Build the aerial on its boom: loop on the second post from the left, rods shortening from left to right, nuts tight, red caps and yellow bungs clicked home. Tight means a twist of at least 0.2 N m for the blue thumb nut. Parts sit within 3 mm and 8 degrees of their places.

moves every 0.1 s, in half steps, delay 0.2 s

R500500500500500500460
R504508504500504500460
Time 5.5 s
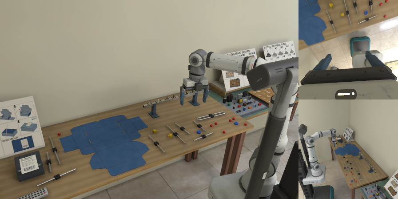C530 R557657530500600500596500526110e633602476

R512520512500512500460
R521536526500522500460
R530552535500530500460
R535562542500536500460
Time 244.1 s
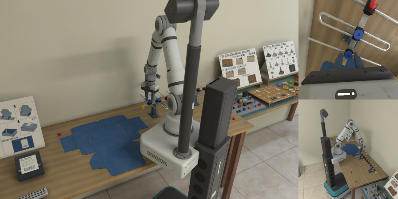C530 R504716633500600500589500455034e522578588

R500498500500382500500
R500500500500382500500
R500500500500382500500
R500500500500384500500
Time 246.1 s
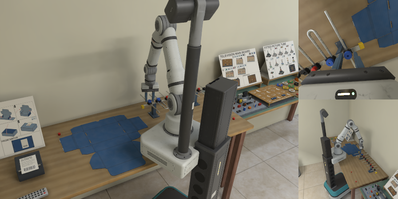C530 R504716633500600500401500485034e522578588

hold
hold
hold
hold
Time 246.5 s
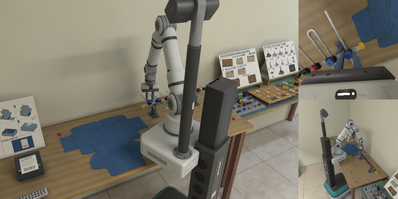C530 R505716633500600500401500485025e522578588

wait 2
R500500500500546500500
R500500500500594500500
R498500499500618500500
R498500499500618500500
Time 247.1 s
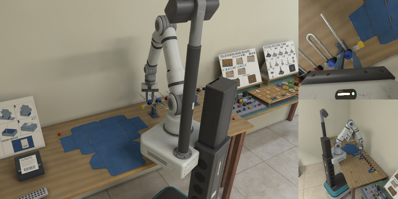C530 R505716633500600500400500506025e522578588

R498500499500618500500
R498500499500618500500
R498500499500618500500
R498500499500618500500
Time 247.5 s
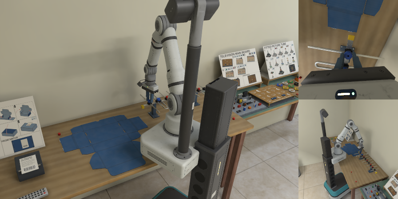C530 R505716633500600500437500578025e522578588

R498500499499618502500
R498500499499616502500
R498500499500618500500
R498500499500618500500
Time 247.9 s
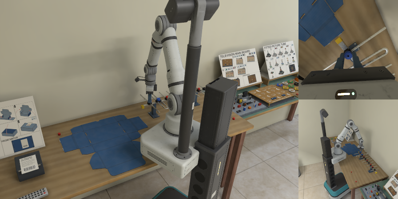C530 R505716633500600500516500599025e522578588

R498500499499618502500
R498500499499618502500
R500500500499618502500
R499500502499618502500
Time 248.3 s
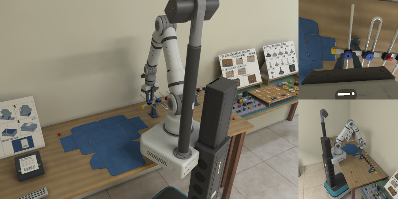C530 R505716633500600500584500555025e522578588

R499500502499618502500
R500500500500618500500
R500500500500618500500
R500500500500618500500
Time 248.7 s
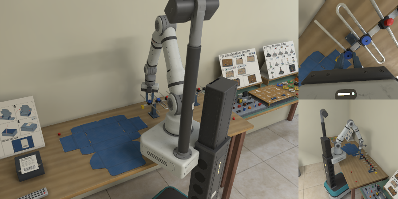C530 R505716633500600500597500475025e522578588

R500500500500618500500
R500500500500618500500
R500500500500618500500
R500500500500618500500
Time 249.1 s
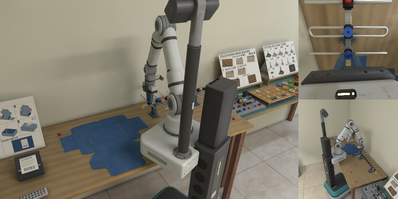C530 R504716633500600500547500412025e522578588

R500500500500618500500
R500500500500618500500
R500500500500618500500
R500500500500610500500
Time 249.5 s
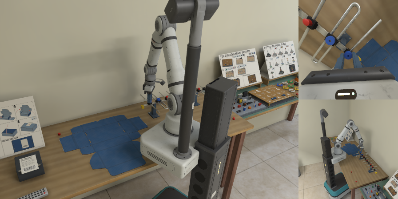C530 R504716633500600500466500406025e522578588

R500500500500572500500
hold
hold
R500500500500500500500
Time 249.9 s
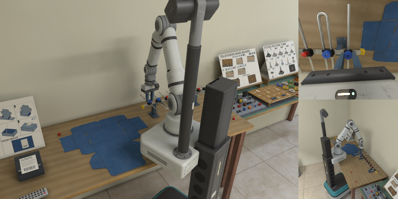C530 R505716633500600500417500444025e522578588

hold
R500500500500500500510
R500500500500500500509
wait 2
R500500500500492500500
R500500500500454500500
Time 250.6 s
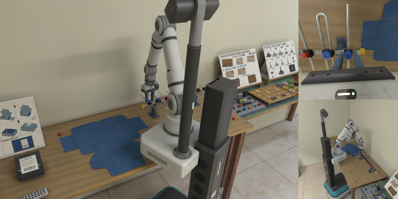C530 R504716633500600500417500444035e522578588

R500500500500412500500
R500500500500388500500
R500500500500382500500
R500498500500382500500
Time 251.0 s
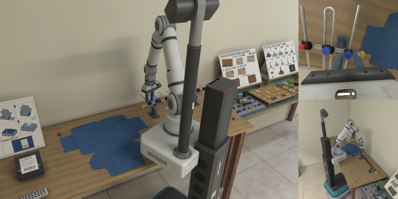C530 R504716633500600500437500422034e522578588

R500498500500382500500
R501500498500382500500
R501500498500382500500
R500500500500382500500
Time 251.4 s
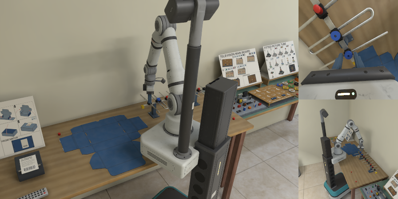C530 R504716633500600500516500401034e522578588

R500500500500382500500
R500500500500382500500
R500500500500382500500
R500500500500382500500
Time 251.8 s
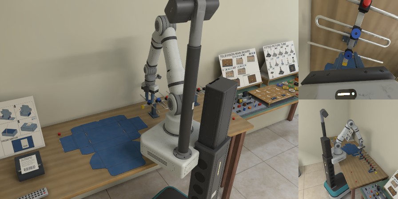C530 R504716633500600500584500445034e522578588

R500500500500382500500
R500498500500384500500
R500498500500384500500
R500500500500382500500
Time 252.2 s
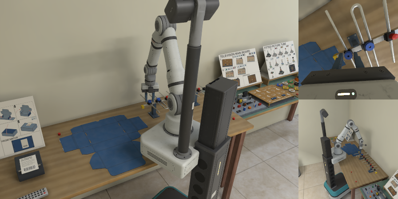C530 R504716633500600500597500526034e522578588

R500500500500382500500
R500500500500382500500
R500500500500382500500
R500500500500382500500
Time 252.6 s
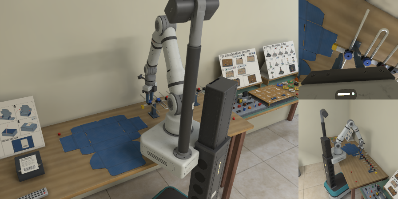C530 R504716633500600500546500589034e522578588

R500500500500382500500
R500500500502382501500
R501500498502382501500
R503498499500382500500
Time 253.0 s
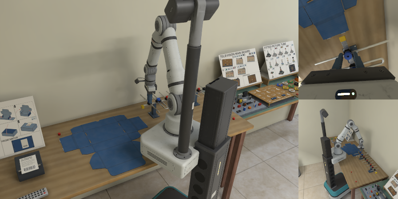C530 R504716633500600500466500594034e522578589

R500498500500382500500
R500500500500382500500
R500500500502390501500
R500500500502428501500
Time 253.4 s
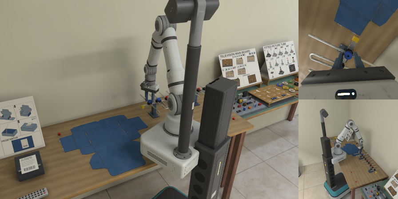C530 R504716633500600500407500537034e522578588

hold
hold
R500500500500500500480
hold
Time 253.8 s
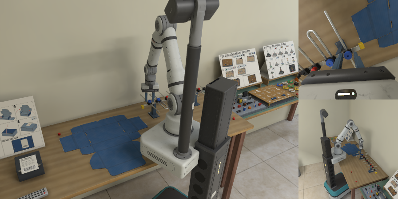C530 R504716633500600500401500486034e522578588

hold
hold
hold
hold
hold
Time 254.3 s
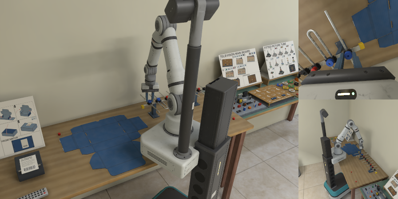C530 R505716633500600500401500485025e522578588

hold
R500500500500546500500
R500500500500594500500
R500500500500616500500
R500500500498616499500
R500500500498618499500
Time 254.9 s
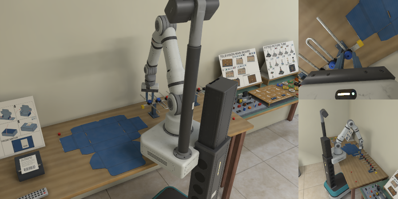C530 R505716633500600500401500516025e522578588

R500500500500618500500
R500500500500618500500
R500500500500618500500
R500500500500618500500
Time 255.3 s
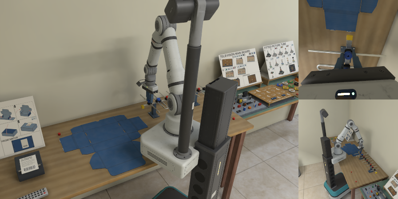C530 R505716633500600500445500584025e522578588

R500500500500618500500
R500500500499618502500
R500500500499618502500
R500500500499618502500
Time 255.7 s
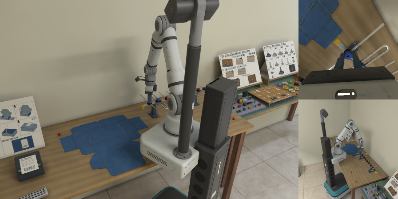C530 R505716633500600500525500597025e522578588

R500500500498618499500
R500500500497618501500
R500500500499618502500
R500500500500618500500
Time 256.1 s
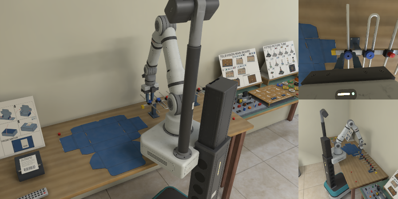C530 R505717633500600500589500546025e522578588

R500500500500618500500
R500500500500618500500
R500500500500618500500
R500500500500618500500
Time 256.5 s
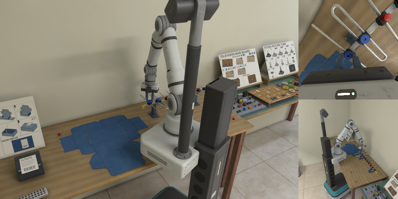C530 R505717633500600500594500465025e522578589

R500500500500618500500
R500500500500618500500
R500500500500618500500
R500500500500618500500
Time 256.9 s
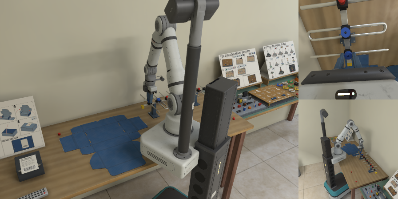C530 R505717633500600500537500407025e522578589

R500500500500618500500
R500500500500618500500
R500500500500610500500
R500500500500572500500
